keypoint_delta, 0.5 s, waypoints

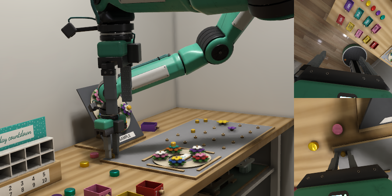R -133 456 1497, 0 100 1, 58 -1 81, 29. L -61 174 911, 0 100 0, 19 0 98, 110. Base. Camera 483, -1 18 98, 100 4 0

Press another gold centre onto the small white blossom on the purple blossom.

R500500501517500523484500476 L500500500500500500500500500 B500500500
